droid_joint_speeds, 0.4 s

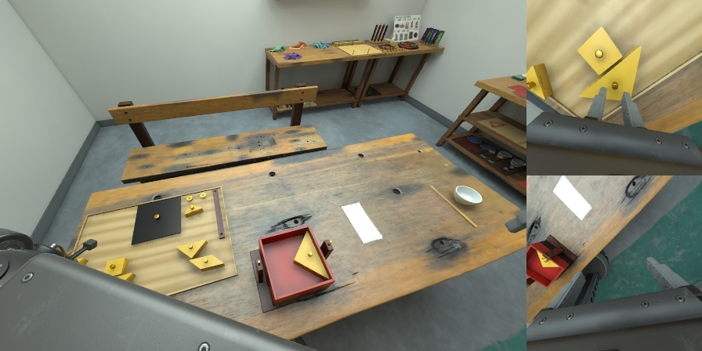R joints -26 132 20 114 -63 28 138, 433 -461 1209, 0 0 -100, 0 -100 0, 110. L joints 62 100 -127 112 -27 -15 -110, 124 594 856, -1 0 -100, -36 -93 0, 28. Torso joints 859. Base. Head 16 48. Camera 126 22 1553, 64 18 -74, 27 -96 0

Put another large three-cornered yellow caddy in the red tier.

[0.01, -0.01, -0.01, 0.01, 0.00, -0.01, 0.00, 0.00, -0.29, -0.29, -0.08, -0.19, 0.40, 0.01, 0.07, 0.75, 0.001, 0.000, 0.000, 0.000, 0.00, 0.00]
